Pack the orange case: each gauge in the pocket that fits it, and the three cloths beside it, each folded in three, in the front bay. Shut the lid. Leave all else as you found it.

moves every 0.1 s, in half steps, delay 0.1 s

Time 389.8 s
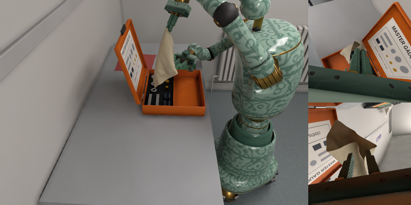C538 R526662526444500417583500444028e592695626 L515608519458577452425500566002e568579482

R500498500502500500500
R500498500504498499500
R500498498505496497500e483476516
R500498498507492494500
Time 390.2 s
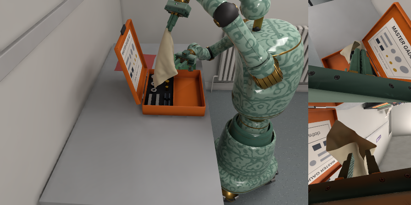C538 R526662526444501417583500444028e591694626 L515608519458577452425500566002e568579481

R500496498509490494500
R500496498513488493500
R499498496515488493500
R496498493513488493500
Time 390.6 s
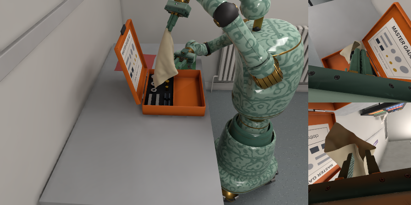C538 R526662526450509414586500450028e586686631 L515608519458577452425500566002e568579481

R493498487509492494500
R488498482505494497500
R485500478
R483500477
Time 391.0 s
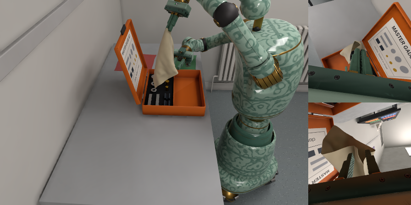C538 R524662523456517412590500455028e580680631 L515608519458577452425500566002e568579481

R485500478
R491500484
R494500489
R497498495
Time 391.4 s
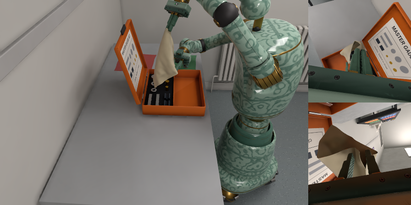C538 R521662519457517412590500456028e577680627 L515608519458577452425500566002e568579482

R497498496
hold
hold
hold
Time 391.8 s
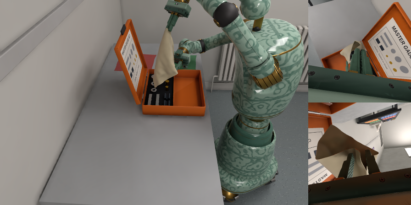C538 R520662518457517412590500456028e576680626 L515608519458577452425500566002e568579481

R502498502500500500485
hold
hold
hold
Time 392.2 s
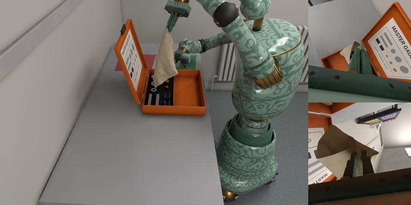C538 R520662518457517412590500456013e576680626 L515608519458577452425500566002e568579481

R502500500500500500487
hold
hold
hold
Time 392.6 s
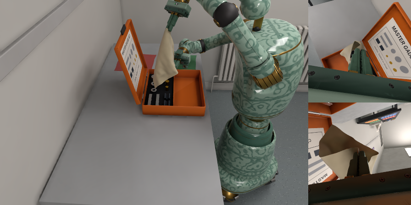C538 R520662518457517412590500456002e576680626 L515608519458577452425500566002e568579481

hold
hold
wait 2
R500498502502500500500 L502500500500498500500
R503498504504500499500 L504500499502498500500
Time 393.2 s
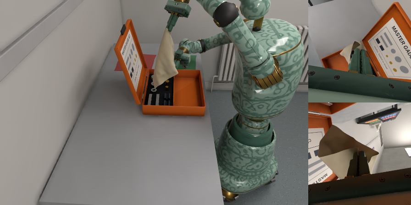C538 R520662518457517412590500456002e576680626 L515608519458577452425500566002e568579481

R506498509506500499500 L506500499504498499500
R509496513508498498500 L505500497506496499500
R510496518509498496500 L507502496509494496500
R511494522511498496500 L509502496511494496500
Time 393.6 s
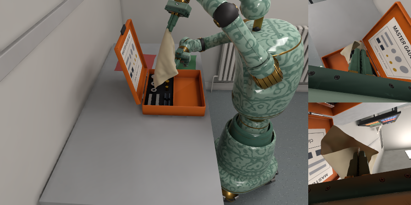C538 R521662520457521412590501456002e576678628 L515609519459578453424499565002e568579481

R514494528515496495500 L511504496513494493500
R515494532520496496500 L513504495515494493500
R517494535522494496500 L515504495517492492500
R517492535521494494500 L515506495517490492500
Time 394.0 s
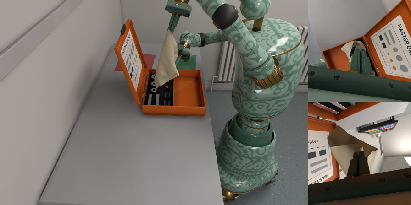C538 R524661526460532414591502458002e575671633 L517609518464584459421496561002e566580477

R518490537521494494500 L515506493517490492500
R518490537523496493500 L515508493517492492500
R517490535523494493500 L515508495519492492500
R517490535521494494500 L515508495519490492500e492508469
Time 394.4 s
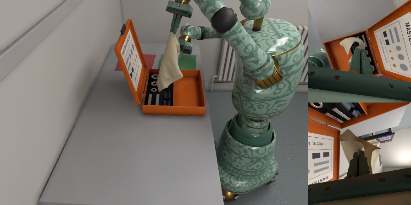C538 R527660534465546419592504462002e575661639 L520611517471590468417494556002e564581471

R515490536521494494500 L515510495519490492500e492508469
R517488535523496493500 L515510495517490492500e487516468
R517488533523496493500 L515510493517490492500e483522467
R517486531521494494500 L515512493519492492500e483522467
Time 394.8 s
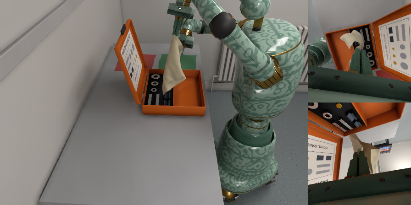C538 R530657541470560426594506467002e576652642 L523613516478595478413491549002e561584465

R516484529521494494500 L515512495519492492500e483524465
R516484529524494495500 L515514495517492492500
R514484530524496495500 L515514495517490492500
R514482528523496493500 L515514495518490490500
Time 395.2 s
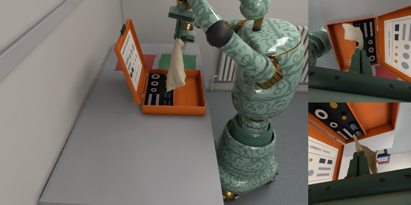C538 R534655548475572435596507471002e575643644 L526616515484598490410490542002e558589458

R513480526523496493500 L515514493518492490500
R515478523521494494500 L515514493519492492500
R517478521521494494500 L517516494517492492500
R515478522523494493500 L517516494517490492500
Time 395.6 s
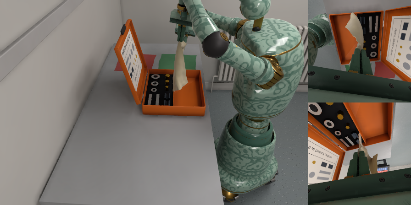C538 R536651554481583447597507476002e575634643 L529619513491600502407490535002e554596451

R514476520523496493500 L515516495517490492500
R513476516521496494500 L515516495519492492500
R513476514521496494500 L515518495518492490500
R513474514522494496500 L515518495518492490500
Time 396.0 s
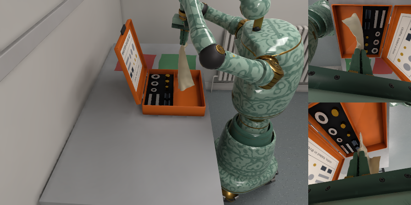C538 R539646558487591460598505480002e574625640 L532623512495599514404491527002e551605445

R513474512524494495500 L515518495519492492500
R512474510523496493500 L515518495517490492500
R512474508523496493500 L515520493517490492500
R511474506521496494500 L515520493517492492500
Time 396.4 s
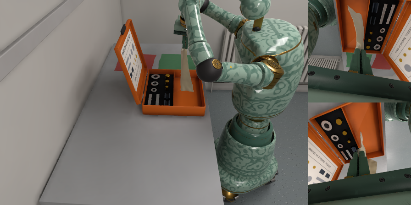C538 R541641560492596475599504484002e573615636 L535627511500596527402494520002e548615439

R511474502519496494500 L515518495517492492500
R511476502520496496500 L513516495517492492500
R511478502518496496500 L511516496515494493500
R508480500516496497500 L511514496511494494500
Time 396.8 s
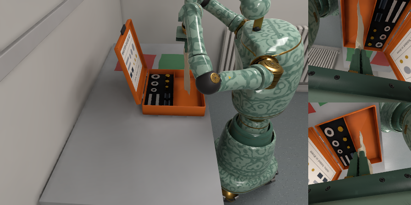C538 R543636561497599489599502488002e573605630 L538631510503592539401497513002e548625434

R506484501511496496500 L510510498509496496500
R504490501509498496500 L508506498507496496500
R504492501506498499500 L506504499505498497500
R504494499504498499500 L504504499
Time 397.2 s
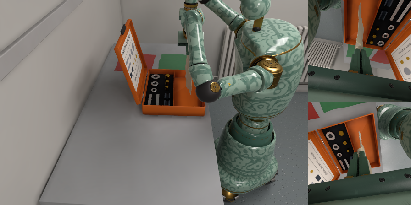C538 R544633562500600498600500490002e574599625 L539633509504589545400500510002e548632432

hold
hold
hold
hold
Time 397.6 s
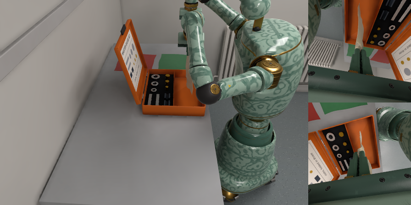C538 R545632561500600500600500491002e574598624 L540634509505588546400500510002e549633431

hold
hold
hold
hold
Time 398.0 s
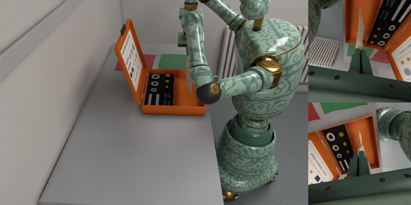C538 R545632561500600500600500491002e574598624 L540634509505589546400500510002e549633431

hold
R500500500 L500500500
R498504500 L498504500
R496508501 L496508501
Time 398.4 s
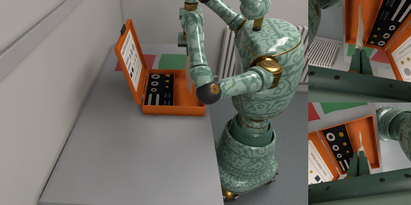C538 R545632561500600500600500491002e574598624 L540634509505589546400500510002e549633431

R496512501 L496510501
R494514501 L494514499
R492518502 L492518500
R490520500 L490522500
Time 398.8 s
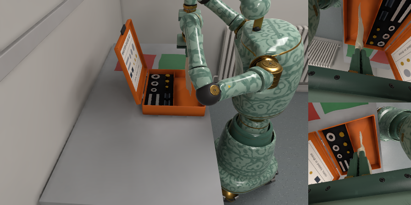C538 R543634562500600500600500491002e573600625 L538636509505589546400500510002e549634431

R488522500 L490522502
R488522500 L490522500
R490522502 L490522500
R490520500 L490522500
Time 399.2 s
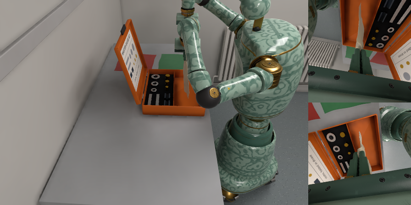C538 R541639562501600500600499491002e571602625 L536641510505589546400500510002e549637430

R490520500 L490522500
R488522500 L490522500
R488522500 L490522502
R490522502 L490520502
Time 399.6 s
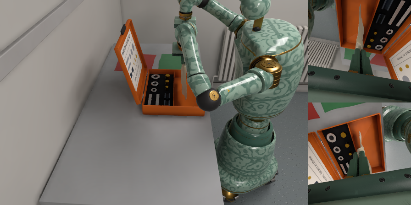C538 R538644562500600500600500491002e570605625 L534646510505589546400500510002e549640429

R490522502 L492520500
R492522502 L494522499
R496520499 L496524501
R504520499 L504520501
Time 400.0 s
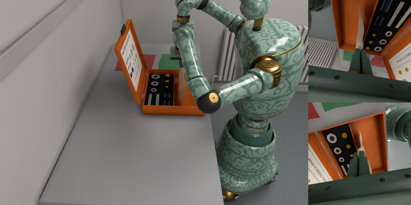C538 R536649562501600500600499491002e569608625 L531651510505589546400500510002e550643429

R510518500 L512518500
R518512498 L518512498
R524506499 L524508497
R528504498 L526504497e503516495
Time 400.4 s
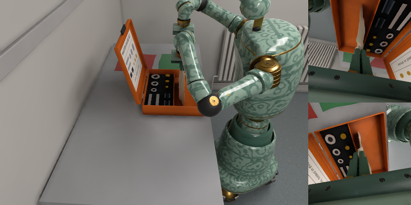C538 R538653562500600500600500491002e568610627 L533655510504589546400500510002e551646428

R528504498 L526502499
R526506499 L526504499
R526504499 L528504498
R526506499 L526506499
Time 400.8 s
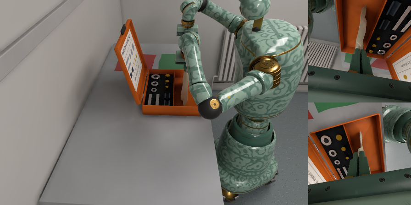C538 R543654562500600500600500491002e569611628 L538656509504589546400500510002e551648427

R524508499 L524508499
R520512498 L522512498
R518514498 L518514498
R516518499 L516516499
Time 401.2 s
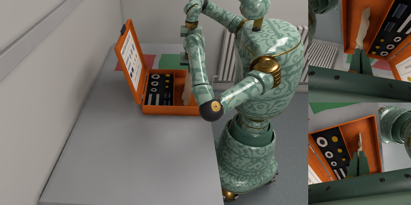C538 R548656561500600500600500491002e569613630 L543658509505589546400500510002e552650426

R514520499 L516520499
R514522499 L514522499
R514522499 L514522499
R512522500 L512522500
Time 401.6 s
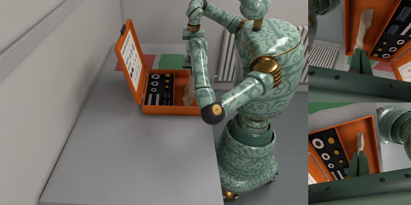C538 R551660561500600500600500491002e569616631 L546662509505589546400500510002e554653424

R512520500 L514522497
R514522499 L514520497
R514522499 L514520499502500500500
R514522499 L514522499
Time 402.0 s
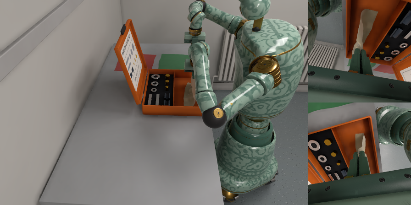C538 R553665561500600500600499491002e568619631 L549667508505589546400500510002e556657423

R512520500 L514522499
R512520500 L512520500
R512520500 L512518500
R512516498 L510516498
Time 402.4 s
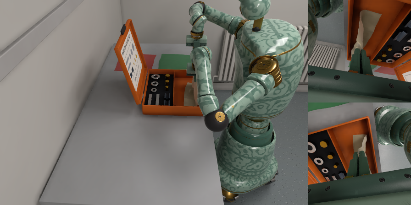C538 R556669561500600500600500491002e568621632 L551672508505588547400500510002e558660421

R508512498 L510514498
R506508499 L508510498
R504506501
L502502502
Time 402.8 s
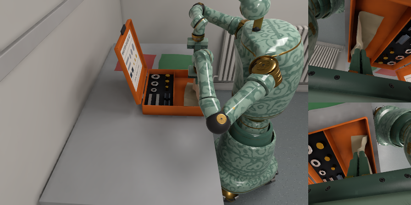C538 R558672560501600500600499491002e567623632 L553675508505588547400500510002e560662420

hold
hold
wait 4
R500498500 L500496500
R500496500 L498494500
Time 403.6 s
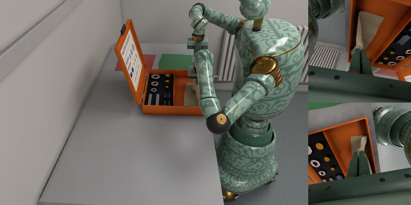C538 R558673561501600500600499491002e567624632 L553675508505588547400500510002e560662421

R498492500 L496492499
R494488499 L494488499
R490486500 L492484500
R488482500500500502500 L490480502
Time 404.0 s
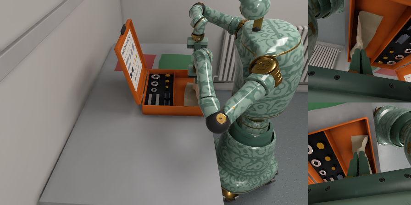C538 R557672561501600500600499491002e568623632 L552673508505588547400500510002e559661421

R486478501 L486476501
R486476501 L482472502
R484474501 L482470502
R482472502 L482470502
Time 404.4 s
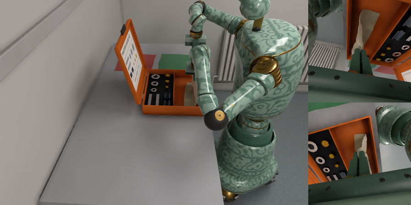C538 R554667561500600500600500491002e568620632 L549669508505588547400500510002e557658422

R480472502 L480470502
R480472502 L478470502
R478474502 L478472502
R476476501 L476474501
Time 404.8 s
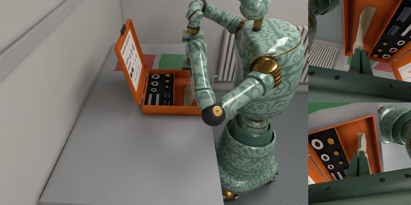C538 R550662561500600500600500491002e569616631 L545662509505588547400500510002e554654424

R474478501 L474476501
R472482502 L472478502
R472484502 L472482502
R472484502 L472486502
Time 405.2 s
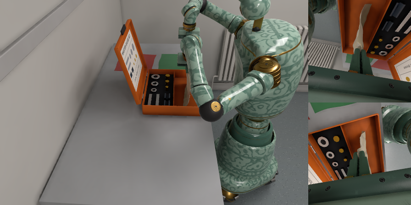C538 R544657562500600500600500491002e569613629 L539658509505588547400501510002e552650426

R474486501 L474488503
R478490502 L478490502500498502500
R484492501 L482492502
R488492500 L486494501
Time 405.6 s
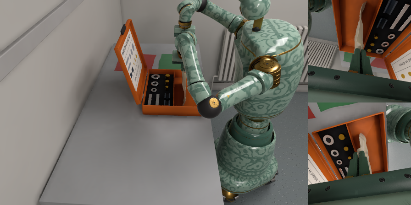C538 R538655562500600500600500491002e568611627 L534655510505588547400500510002e551647428

R492494500 L492494500
R494498501 L496496501
L498498500
hold
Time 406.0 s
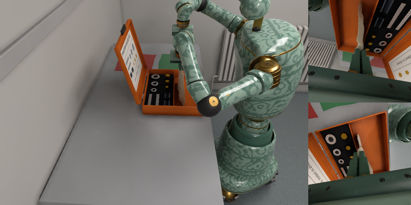C538 R536654562500600500600500491002e568611626 L531654510504588547400500509002e550646428

R502498500
hold
hold
hold
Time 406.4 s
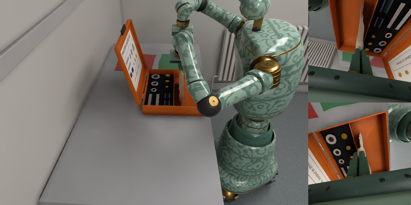C538 R536654562500600500600500491002e568611626 L531654510504588547400500509002e550646429

hold
hold
hold
hold
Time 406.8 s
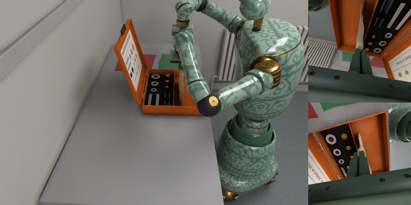C538 R536654562500600500600500491002e568611626 L531654510504588547400500509002e550646428

hold
hold
hold
hold
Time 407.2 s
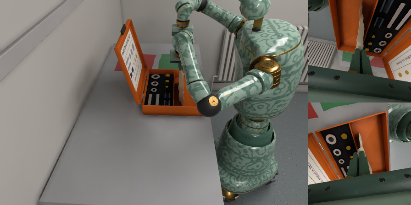C538 R536654562500600500600500491002e568611626 L531654510504588547400500509002e550646428

hold
hold
hold
R502500500 L502500500
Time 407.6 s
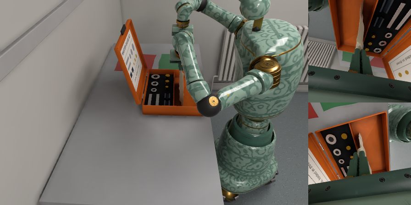C538 R536654562500600500600500491002e568611626 L531654510504588547400500509002e550646428

R502504500 L504502499
R504508501 L504506499
R507510503 L506508499
R511510502 L510510498
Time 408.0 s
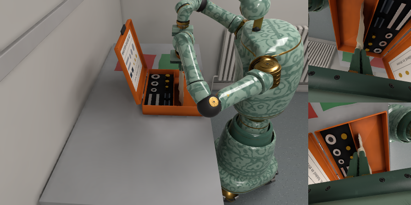C538 R536655562500600500600500491002e568611627 L531655510504588547400500509002e550647428

R514510499 L514510497
R518508498 L518510496
R522508500 L522508498
R524506499500500498500 L524506499
